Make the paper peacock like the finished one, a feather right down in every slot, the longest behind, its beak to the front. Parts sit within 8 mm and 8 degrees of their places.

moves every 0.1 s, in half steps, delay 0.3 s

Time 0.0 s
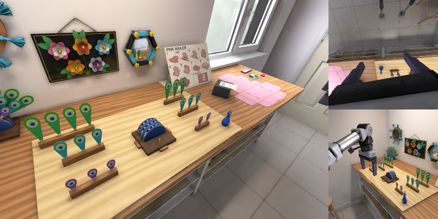C536 R622548342500600499429500430110e698514302

hold
B504501499
B513504496
B525508491
B538511487
B549514483
B556517481
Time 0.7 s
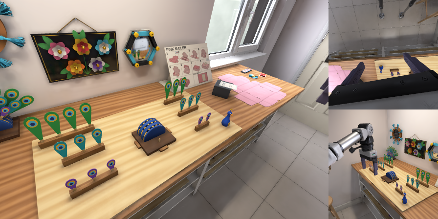C536 R617548346500600500427499431110e695515304

B561518479
B562518479
B561517479
B556516481
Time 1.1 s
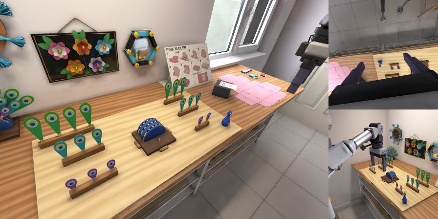C536 R605548359500600500424499435110e678515314

B549514483
B539512487
B528509490
B515505495
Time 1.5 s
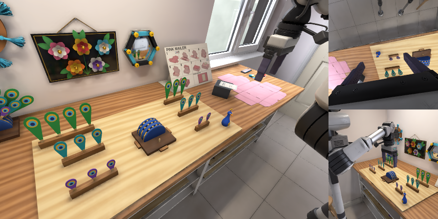C536 R591548375500600499420500439110e662514326

hold
hold
hold
hold
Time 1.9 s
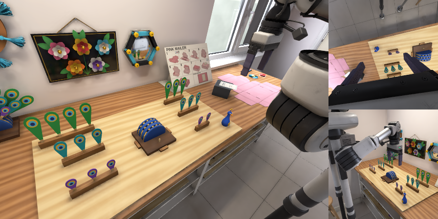C536 R586548380500600499419500441110e656514330

hold
hold
hold
R503528511500504500460
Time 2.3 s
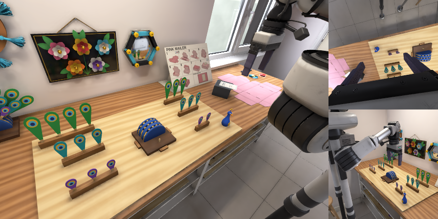C536 R586548379500600500419500441110e657514329

R507558520500508500460
R511580529500512500460
R513590533500514500460e505536507
R512596535500514500460
R512596535503514499467
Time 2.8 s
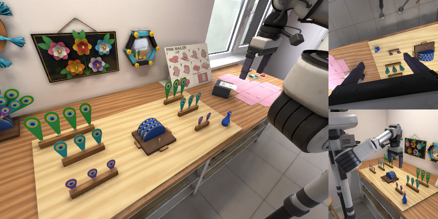C536 R587556382500600499417499444099e658520331

R511594537503514499500
R511594537502514501500
R512592535500516500500
R511586532501516498500
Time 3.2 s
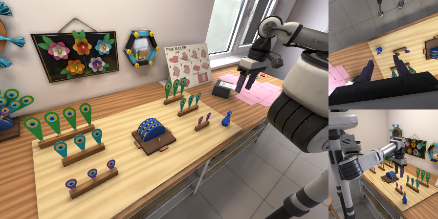C536 R590579390500600500411500454044e659529333

R510570527501510498500
R508552518502506501500
R504528509
hold
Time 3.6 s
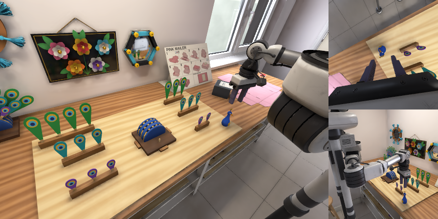C536 R592597397500600500407500463044e658537336

hold
hold
hold
R500526500500500500489
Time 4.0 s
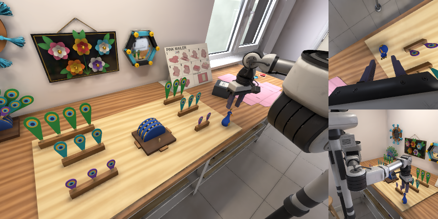C536 R593600398500600500407500464044e658539336

R498552499500498500500
R498560499
R498548499
R501528498
hold
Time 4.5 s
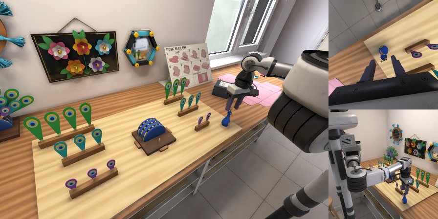C536 R592609398500600500407500463033e658543336

hold
hold
hold
hold
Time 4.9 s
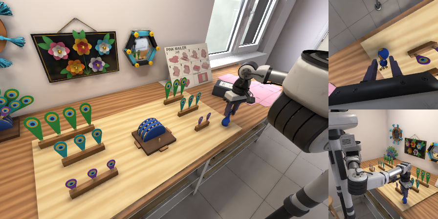C536 R593612398500600500407500463033e658544336

R500500500500500500497
R500500500500500500496
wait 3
R500500500500500500497
hold
R500500500500500500497
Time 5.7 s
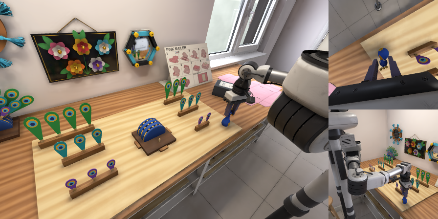C536 R593612398500600500407500463029e658544336

hold
R500500500500500500497
hold
R500500500500500500497
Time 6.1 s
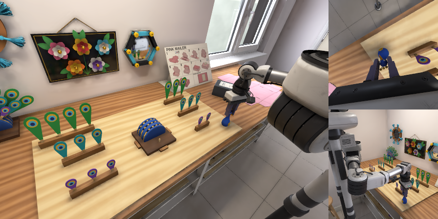C536 R593612398500600500407500463023e658544336

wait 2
R500492500
R500478500
R482468487
R450466464
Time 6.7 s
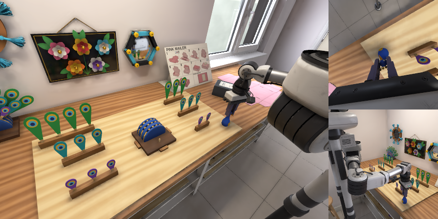C536 R593611398500600500407500463019e658544336

R425472447e488492528
R413480442e483496541
R407488445e474500557
R405492449e464502569
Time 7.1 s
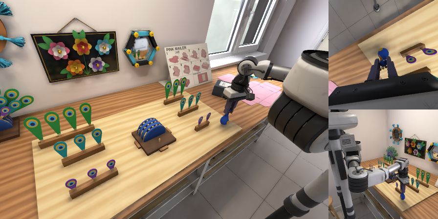C536 R584605392500600500407500464019e657541339

R403494452e454504579
R401496456e442508587
R398496461
R396496467
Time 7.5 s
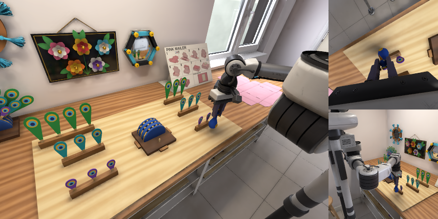C536 R564603381500600500407500464019e650541353

R397496470
R395492473
R396492472
R395492469e385504570
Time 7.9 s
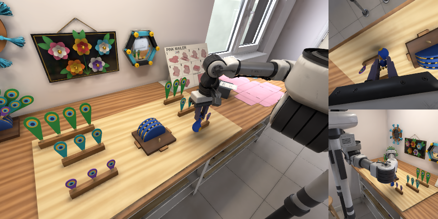C536 R542602373500600500407500463019e632542373

R400494465e385504558
R407496462e388506545
R419500464
R435504469
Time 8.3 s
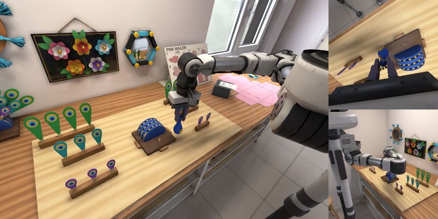C536 R518600365501600500407501464019e608542388

R459504478
R483502490
hold
hold
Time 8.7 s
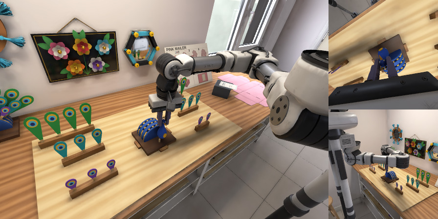C536 R507601360501600500407501464019e590542393

hold
R500506500
R503512499
R503520499
R500524500
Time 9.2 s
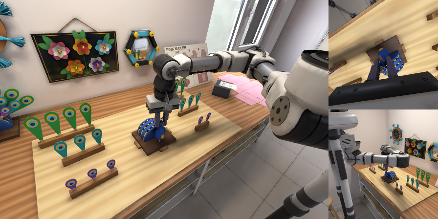C536 R507601360500600500407500464019e590543393

R500528500
R500528500
R500518500
hold
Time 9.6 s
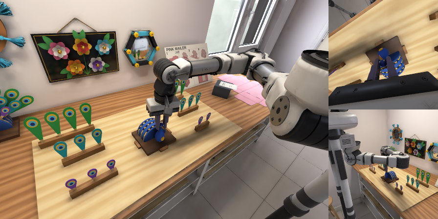C536 R507606360500600500407500463019e590545393

hold
R500502500500500500517
hold
hold
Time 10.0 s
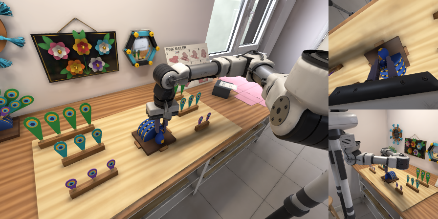C536 R507608359500600500407500464019e590546393

hold
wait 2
R500484500
R500454500
R509438505500508500500
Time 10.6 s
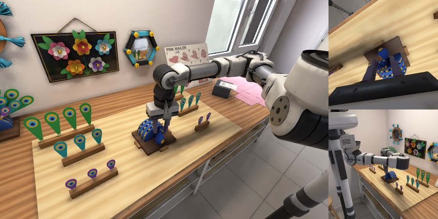C536 R507608359500600500407500464036e590546393

R522442510500520500500
R534456517500530500484e544484491
R540468523500534500500e551494488
R543478525500536500500e558492483
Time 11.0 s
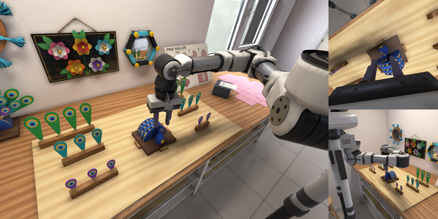C536 R510597361500600500404500472036e593540393

R548486526500536500500e560494480
R549490527500536500500
R551496528500536500500
R553500529500536500500
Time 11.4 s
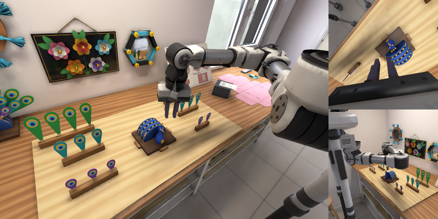C536 R519592366500600500400500498020e605539389

R555504530500536500500
R555508530500536500500
R553512529500536500500
R550516529500536500500
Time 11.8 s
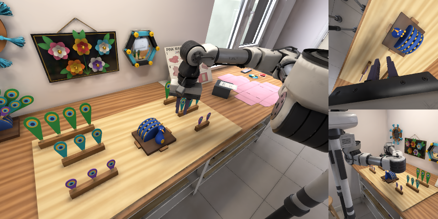C536 R529592372499600500402499521020e618539383

R548520528499536497500
R549524527499536497500
R548528526500536500500
R544530524502536501500
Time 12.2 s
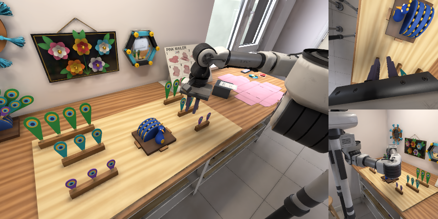C536 R540596378500600500411500546020e630540375

R541530522500536500500
R537532519500536500500e527524470
R533536519500534500500
R524542514500526500500
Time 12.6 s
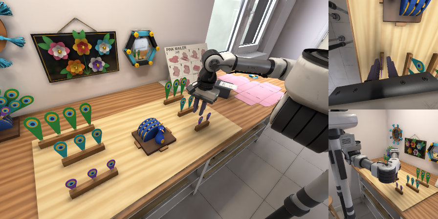C536 R549602383500600500427500568020e638543368

R512548507500514500500
R503540502
R500522500
hold
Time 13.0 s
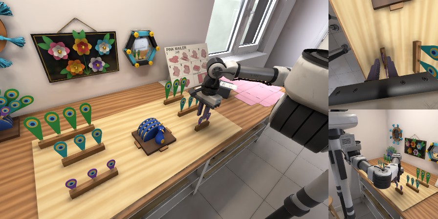C536 R554612386500600500441500581020e641548363

hold
hold
R500498500500502500480
hold
R500500500
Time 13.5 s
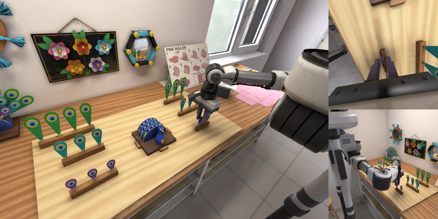C536 R554613385500600500441500581020e641550363

hold
hold
hold
R500482500
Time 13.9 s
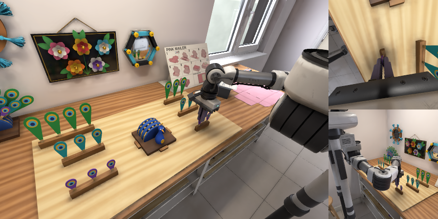C536 R554613385500600500442500581002e641550363

R500450500
R489434498497500505500
R470440496488498516500
R454456496483498525500
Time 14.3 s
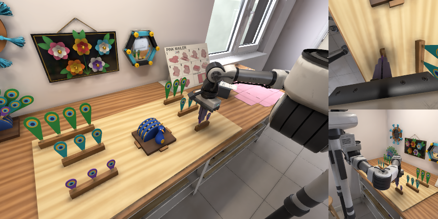C536 R554607385500600500442500581001e641547363

R444470493478500529500e486540508
R436482490478500529500
R432490490478500529500
R430496489480500530500
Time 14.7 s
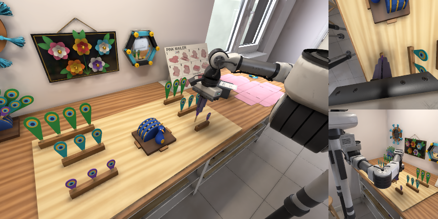C536 R544598384482597487441500581001e640549365

R428502488480500530500
R430504489479500527500
R433506488480500526500
R443508490483502525500
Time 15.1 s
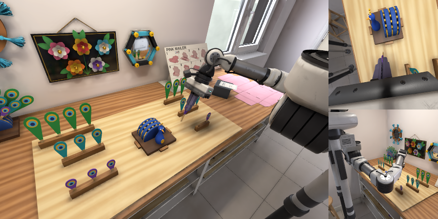C536 R531597382465590474441500581001e635560367

R457508494486502520500
R474506497492500514500
hold
hold
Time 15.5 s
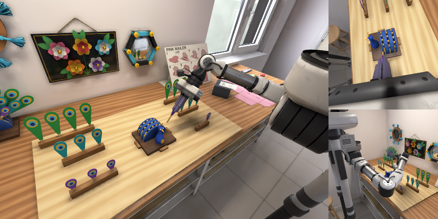C536 R519598380450579464442500581001e630570368

hold
hold
R489514491
R480528483
R476532481
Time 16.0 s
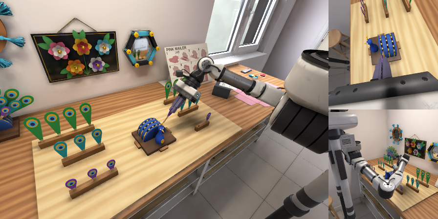C536 R518599380448577463441500581001e629572368

R480528486
R489516491
R497506498
R498504499
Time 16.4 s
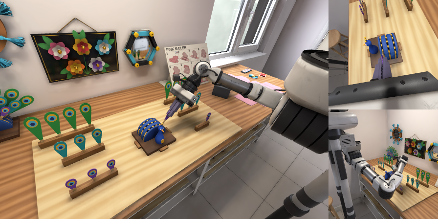C536 R514604377448577463441500581001e627575368

hold
R498504499500500500519
hold
hold
hold
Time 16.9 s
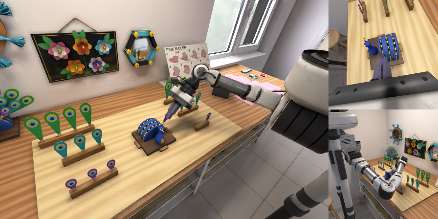C536 R513605377448577463441500581001e627575368

hold
hold
R503496502
R519478511501500498500
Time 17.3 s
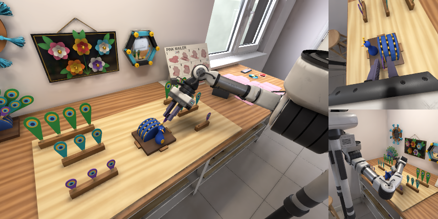C536 R513605376448577463441500581020e627575368

R538460522504500493500
R564462528509500484500
R583474528517500475500
R592486528522500471500e541440485
R595496528523500469500e540446479
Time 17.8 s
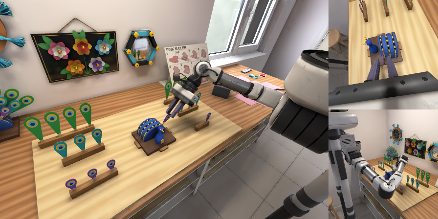C536 R520599380452581465441500581020e631569368

R595504528521500468500
R595510528521500468500
R592518528521500468500
R591524527523500469500
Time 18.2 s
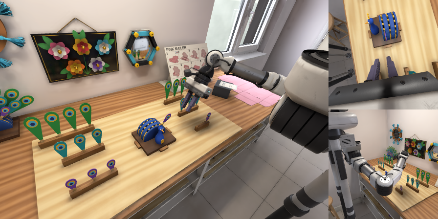C536 R538598385468592478442500581020e639557364

R585534524522500471500
R576542521518500473500
R547550514510500483500
R519552507505500491500e500520496
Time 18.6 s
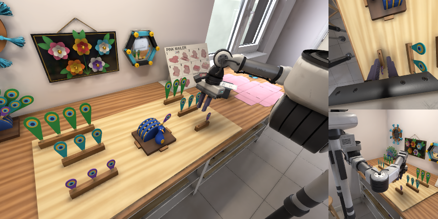C536 R557602391489599493441500581020e646548358

R503536502
hold
hold
hold
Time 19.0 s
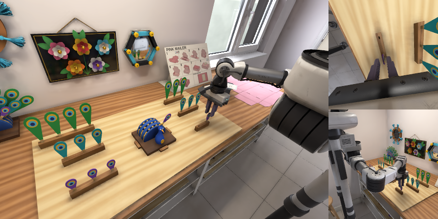C536 R566613394500600500441500581020e647550356

R500500500500500500480
hold
hold
hold
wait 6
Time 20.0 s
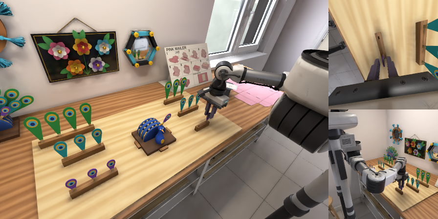C536 R566613394500600500441500581012e647550356

R500482500
R500450500
R480434491498500503500
R447440476495500509500
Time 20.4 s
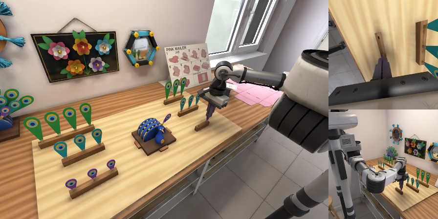C536 R566613394500600500442500581001e647549356

R419456464491500511500
R407468457489500515500
R403476455488500516500
R402482454488500516500e450524550
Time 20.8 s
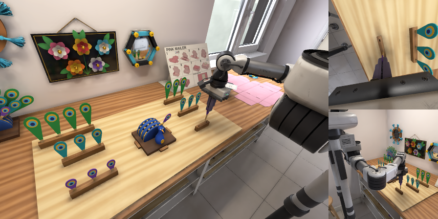C536 R556599390496600497442500581001e643545361

R400486458488500516500
R399490459487500518500
R399492466488500516500
R402494473491500516500
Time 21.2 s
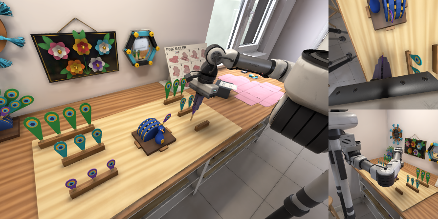C536 R536595380484598488442500581001e633549372

R413496482493500512500
R431496492495500509500
R454498499
R479498500
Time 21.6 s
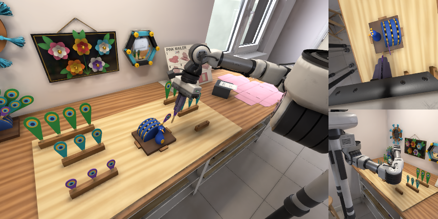C536 R515594374475595481442500581001e619552381

R496500500
hold
hold
hold
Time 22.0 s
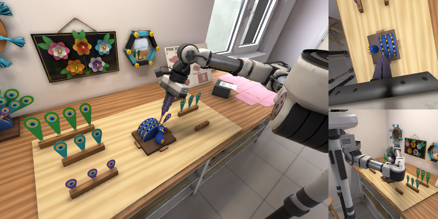C536 R509593374473594480442500581001e614552384

R497514498
R491530495
R488536493
R490532494
R494520494
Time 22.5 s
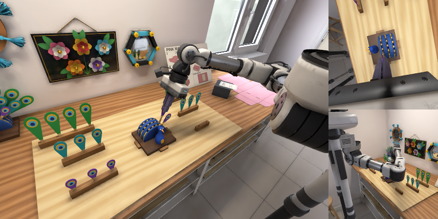C536 R509595373473594481442500581001e614554384

hold
hold
hold
R498504499500500500519
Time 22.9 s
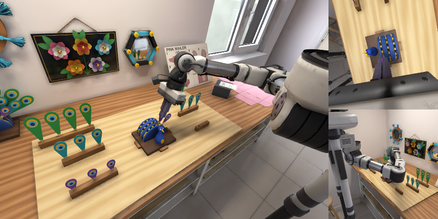C536 R507600372473594481442500581001e613556384

hold
hold
hold
hold
hold
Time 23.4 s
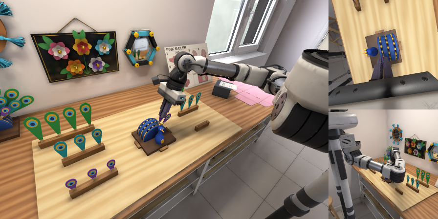C536 R507601372473594481442500581019e612556384

R503486499
R505458499e501484503
R491446481502500497500e479472516
R462454450505500491500
R441474426507498488500
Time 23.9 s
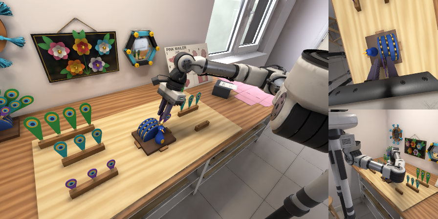C536 R507599372473594481442500581020e613554384

R433492417509498489500
R433506417509500489500
R432518418510502487500
R432526418510500487500e361486511
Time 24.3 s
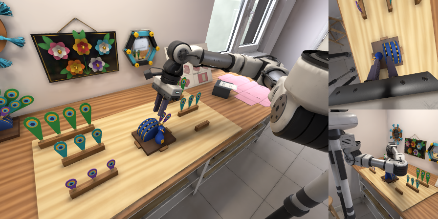C536 R497591359480597485441500581020e595546392

R433532421510500487500
R434538422509500489500
R436542423509500489500
R438542427509500489500
